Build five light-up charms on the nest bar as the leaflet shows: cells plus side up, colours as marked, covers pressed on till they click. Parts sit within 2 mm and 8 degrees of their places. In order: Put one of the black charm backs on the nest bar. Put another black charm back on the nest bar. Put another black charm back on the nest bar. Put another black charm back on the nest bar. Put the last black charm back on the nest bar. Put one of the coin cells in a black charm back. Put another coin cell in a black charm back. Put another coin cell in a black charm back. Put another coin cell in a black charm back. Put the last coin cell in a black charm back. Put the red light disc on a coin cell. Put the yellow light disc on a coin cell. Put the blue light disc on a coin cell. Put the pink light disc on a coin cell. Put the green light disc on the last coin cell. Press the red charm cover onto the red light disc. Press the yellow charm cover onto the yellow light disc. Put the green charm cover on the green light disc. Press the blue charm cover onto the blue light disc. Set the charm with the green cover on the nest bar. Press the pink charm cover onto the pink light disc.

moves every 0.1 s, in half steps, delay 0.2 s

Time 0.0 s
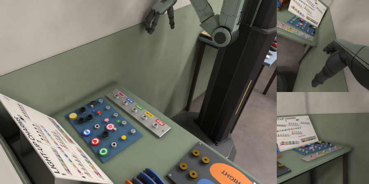C540 R533614518500600500410500456115t519487648i527625649m505626650r484626645e607608488

hold
B500500504
B502500513
B503500525
R498500498 B505500536
B506500546
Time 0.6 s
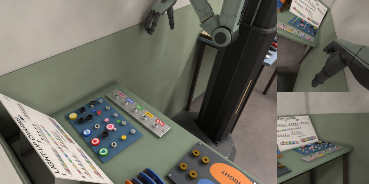C540 R533614516500600500412500453115t519487648i527625649m505626650r484626645e607608487

B507500553
R500500498 B507500558
B507500560
B507500558
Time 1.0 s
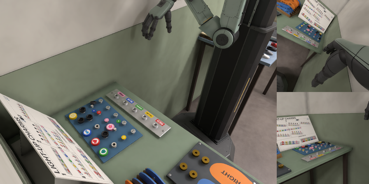C540 R529614501500600500419500441115t519487648i527625649m505626650r484626645e607608484

B507500554
B506500548
B505500538
B504500527
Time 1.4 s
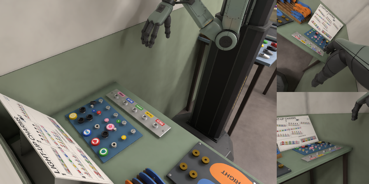C540 R527614484500600500431500428115t519487648i527625649m505626650r484626645e607608480

B502500515
R499500504
hold
hold
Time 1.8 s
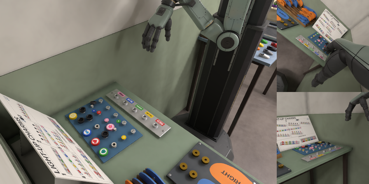C540 R528614476500600500436500423115t519487648i527625649m505626650r484626645e608608478

hold
hold
hold
R500506500e500506500
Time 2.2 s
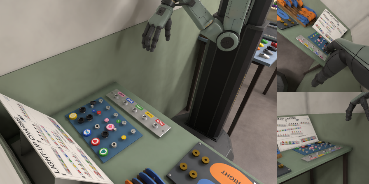C540 R528614477500600500436500423115t519487648i527625649m505626650r484626645e608608478

R500518500e500518500
R500530500e500532500
R500542500e502538498
R500550500e508540497
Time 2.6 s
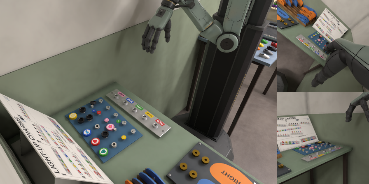C540 R528617477500600500436500423115t519487648i527625649m505626650r484626645e608609478

R500548500e504540499
R500542500e502540498
R500538500e500540500
R500538498e500540500
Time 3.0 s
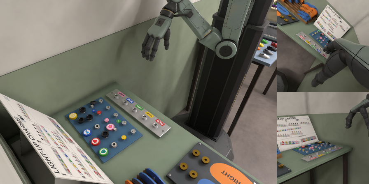C540 R528627477500600500436500423115t519487648i527625649m505626650r484626645e609618478

R500538498e500540500
R500538500e500540500
R502540500e500540500
R500540502e500542500
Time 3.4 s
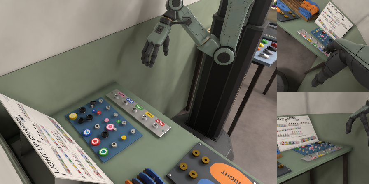C540 R528636477500600500436500423115t519487648i527625649m505626650r484626645e609627478

R500540502e498540500
R500538500e498540500
R500534500e498540502
R500526500e491540505
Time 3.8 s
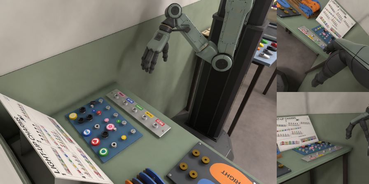C540 R528645477500600500436500423115t519487648i527625649m505626650r484626645e609636478

R500514500e493524503
hold
hold
hold
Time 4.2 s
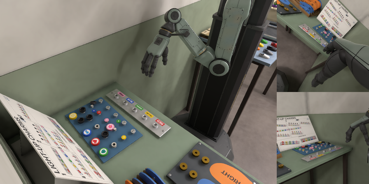C540 R528650477500600500436500423115t519487648i527625649m505626650r484626645e607643479

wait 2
Ri498500500m500489500r500496501
Ri496500500m500459491r500473498
Ri494500499m501435465r501433476
Ri494500499m503444447r502431446
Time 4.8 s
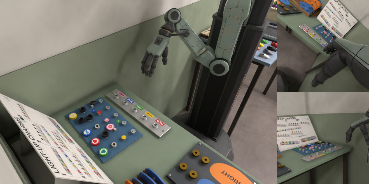C540 R528650477500600500436500423115t519487648i527625649m505623650r484625646e608643478

Rm501472457r503458441
Rm501493476r502489461
Rm501499490r501501487
Rr500501495
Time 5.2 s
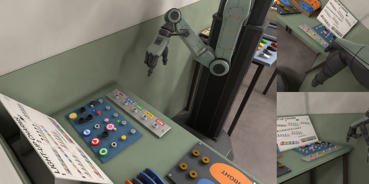C540 R528650477500600500436500423083t519487647i520625648m507553600r486549595e608643478

Rr500500498
R499500496t500502501i500491502
R492502487500504500500t500506501i500488502
R483504475500508500500t500509501i500487501
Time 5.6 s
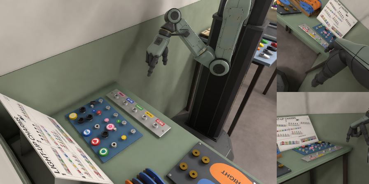C540 R528650477500600500436500423083t519487647i519625648m508553590r487549580e608643478

R475506460500510500500t500511501i500489500
R469508449500512500500t500509500i500490500
R462510440500516502500t500506499i500490495
R457510433500518502500t500504498i501489489
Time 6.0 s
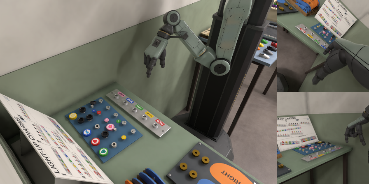C540 R524650472501600500432501427066t520496650i519609650m508552590r487548580e608643479

R456510429498518502500t500507500i502490485
R454512429497520504500t500508499i502491486
R454512429499520504500t500509495i502492492
R456512429500518502500t501511487i501497496
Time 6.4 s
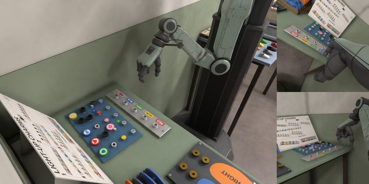C540 R515653457501600501423501436049t520505649i521593639m508552590r487548580e606643481

R456512429498518502500t502511482i501497499
R455512431498520502500t501510486i500496500
R453512431498520502500t501510492
R454512429498518502500t499502501i500497499m500500499
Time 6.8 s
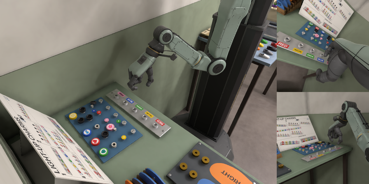C540 R505656442501600501415501448031t521519636i523586630m508552590r487548580e599643480

R456514429500518502500t500496502i500499500m499500500
R455514431500518502500t500498499
R455514431498520502500t501502498i500501501m500500501
R453516431498520502500t501503498
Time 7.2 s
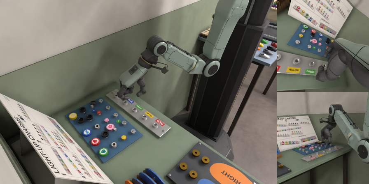C540 R495659426501600501408501461024t521525631i523582630m508552589r487548580e589642474

R455516431500518502500t501504499
R455516431500518502500t501506498i501494498m500500498r500500499
R455518431500520502500t500501500i500500499m500500499
R455518431500520502500t500501500i500501500r500500501
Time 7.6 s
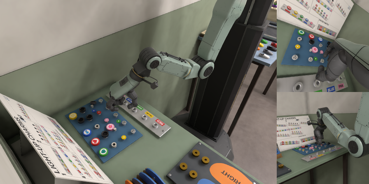C540 R485662411501600501403501475022t522527629i523583631m508552590r487548580e579639466

R457518433498518502500m500500501r500500501
R460516438498516502500
R469514451500514502500
R477510466500510502500
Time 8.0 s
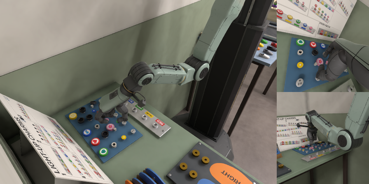C540 R475667396501600500401501489019t523530628i523583630m508552589r487548580e569634455

R488504486
R496500497
hold
R500500500
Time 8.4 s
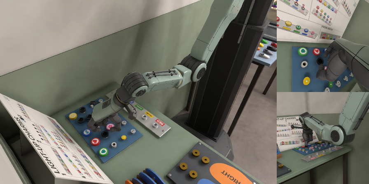C540 R470669388501600501400501497019t523530628i523583630m508552590r487548580e564630448

R500504498
R495514495
R493522495
R495524495
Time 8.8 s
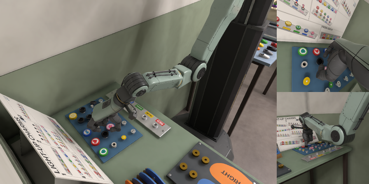C540 R470669388500600500400500497019t523530628i523583630m508552590r487548580e564630448

R498520498t500502500i500498500
R500512500t499504500i500495500
R500506500
Rt500503500i501495500
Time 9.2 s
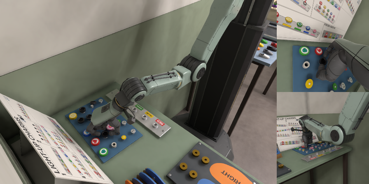C540 R469674387500600500400500497018t523530628i523582630m508552590r487548580e564630448

Rt500499500i500499500
Rt501500500i500498499m500500497r500500497
Rm500500496r500500496
Rt500503499i500497499
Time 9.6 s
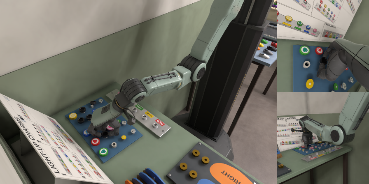C540 R469675387500600500400500497014t522533629i523578631m508552590r487548580e564630448

Rm500500496r500500496
R500496500t500503499m500500496
R500484500m500500496r500501497
R506474501m500500497r500501498
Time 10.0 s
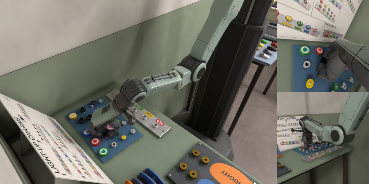C540 R469675387500600500400500497013t522533628i523578630m508553585r487548575e564630448

R525474508r500501498
R549480513
R572490518
R588496523
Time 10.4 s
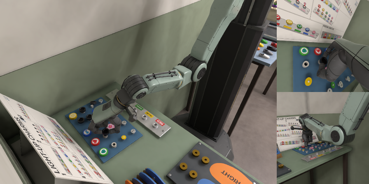C540 R471671388500600500400500497012t522534628i523578631m508553581r487550572e565631449

R594500523
R595502526
R595502526
R596502524
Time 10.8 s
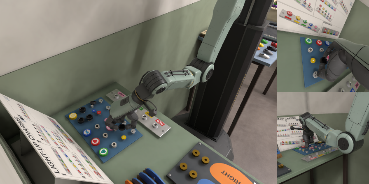C540 R489669392499600500400499497012t522534628i523578631m508553580r487550571e578637456

R596502524
R588502523
R572504518
R551504513
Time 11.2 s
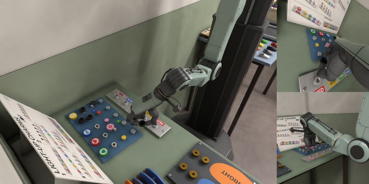C540 R510669398499600500400499497012t522534628i523578631m508553580r487550571e591642466

R523504507
R506502503
hold
hold
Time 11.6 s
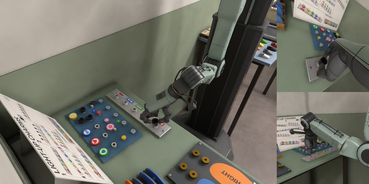C540 R522669401499600500400499496012t522534628i523578631m508553580r487550571e597643473

R502508500
R502516500
R502518500
R500514498t500501500
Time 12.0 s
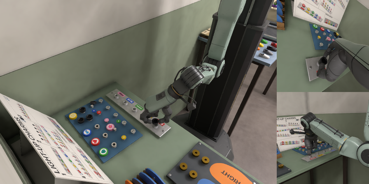C540 R522670401500600500400500497012t522534628i523578631m508553580r487550571e597643473

R500510498i500499500
Rt500499500i500501500
hold
Rt500499500i500501500
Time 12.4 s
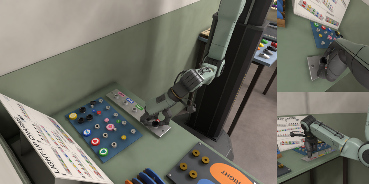C540 R522673401500600500400500497013t522534629i523578631m508553580r487550571e598643474

Rt500499500i500501500
Rt500496500i499503500
hold
R500498500t500498500i500502500m500500502r500499502
R500484500t500499500i500502500m500500505r500499505
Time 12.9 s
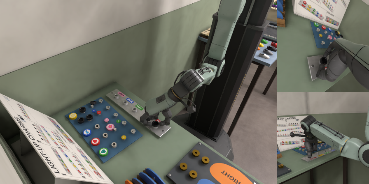C540 R522673401500600500400500497018t522530629i523581631m508553580r487550571e598643474

R494470501t500501500i500501500m500500507r500499506
R471470504500506500500m500500506r500500505
R446478508500512500500m500500504r500500503
R420488511500516500500r500500502
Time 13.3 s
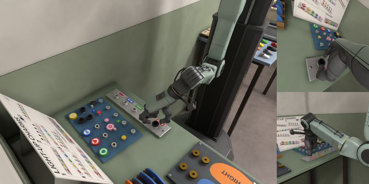C540 R521669401500600500400500497020t522529629i523583631m508552586r487548577e597643473

R403496512500518500500
R395498513500520500500
R393500515502520502500
R393500515502520502500
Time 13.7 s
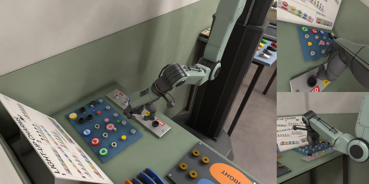C540 R502667403501600500400501510019t522530629i523583631m508552589r487548579e588641465

R395500513500520502500
R395498513500520502500
R395498515500520502500
R395500513499520504500
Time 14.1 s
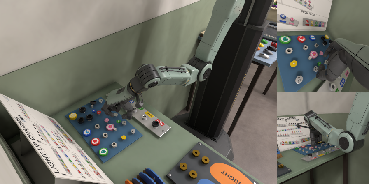C540 R479667407501600500403501525019t522530629i523583631m508552589r487548579e574636457

R399504514499520504500
R416508510502516502500
R440510508502512502500
R471508504
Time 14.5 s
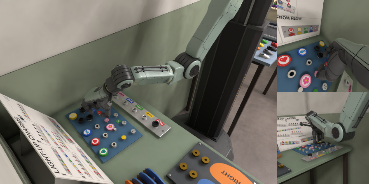C540 R456668410501600500408501539019t522530629i523583631m508552589r487548579e557628450

hold
R500500498
R500500498
R500504500
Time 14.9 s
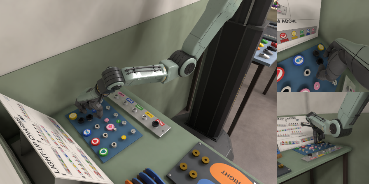C540 R450669411500600500409500543019t522530629i523583631m508552589r487548579e551624448

R496514499
R492522499
R494522497
R496520499t500502500i500497499
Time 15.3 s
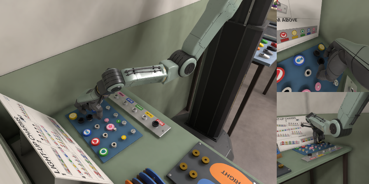C540 R450671411500600500409500542019t522530629i523583631m508552589r487548579e551623448

R498512500t500504500i501495500
R500506500t500504500i501495500
Rt500503500i501495500
Rt500498500i500499500
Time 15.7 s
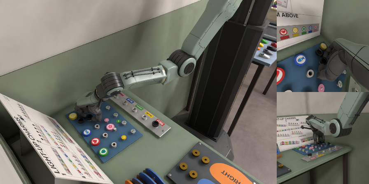C540 R449675410500600500409500542015t522532629i523580631m508552589r487548579e551623448

Rt500500499i500498499m500500498r500500498
R500500500500502500500m500500496r500500496
Rt500503499i500497499
Rm500500496r500500496
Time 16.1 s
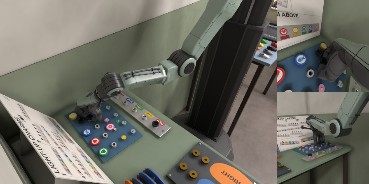C540 R449675410500600500410500543014t522532628i523578630m508552588r487548578e551623448

R500500500m500500496r500500497
Rm500500496r500501497
R500492500i500497499r500501498
R500480500r500501498
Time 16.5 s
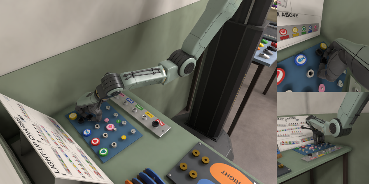C540 R449675410500600500410500543013t522534628i523578630m508552582r487549573e551623447

R516474500500498500500
R540474502500496500500
R570484504500494500500
R594494503500492500500
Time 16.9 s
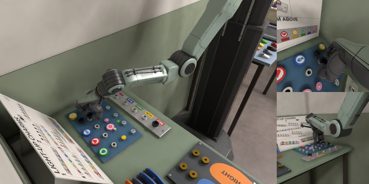C540 R452671410500600500409500542013t522534628i523578631m508552581r487550571e552624448

R607500503500492498500
R609500503500490498500
R609502503500490498500
R611504504500492498500
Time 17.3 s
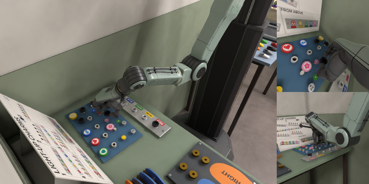C540 R472669411499600500407499537013t522534628i523578631m508552581r487550571e566633454

R611502504500492498500
R609502503500492498500
R596504504500492498500
R578504503501494496500
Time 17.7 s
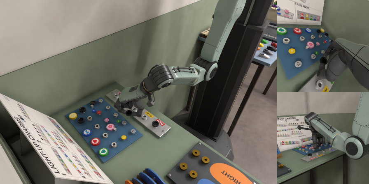C540 R496669412499600499405499531013t522534628i523578631m508552581r487550571e583640463

R548504501501496496500
R518504501
hold
R500500500
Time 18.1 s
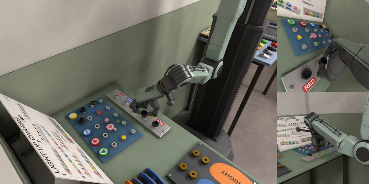C540 R510669413499600500404499527013t522534628i523578631m508552581r487550571e593642470

R502500498
R502504498
R500512498
R500516500
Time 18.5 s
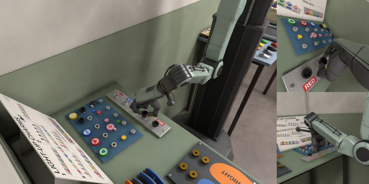C540 R511670412500600500404500527013t522534628i523578631m508552581r487550571e593642470

R500516502m500501499
R500512502t500501500i500498500
R500508500t500499500i500500501m500499500
Ri500501500m500499501
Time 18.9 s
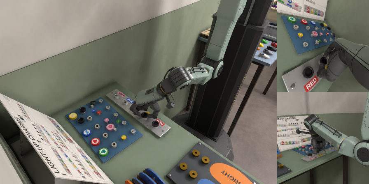C540 R511673412500600500404500527013t522534628i523578631m508553580r487550571e594643471

Rt500499500
Rt500499500i500501499
Rt500498500i500502500
Rt500496500i499504499
Rt500499500i500501500m500500501r500500501
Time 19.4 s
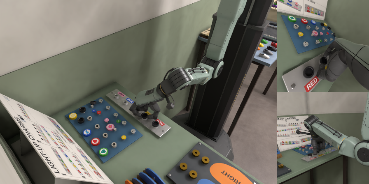C540 R511673412500600500404500527015t522532629i523580631m508552581r487550571e594643471

R500488500t500498500i500503500m500500504r500499504
R500474500t501500500i500501500m500500506r500499506
R482470499502488500500t501500500m500500506r500499506
R458474496502474500500t500501500r500500504
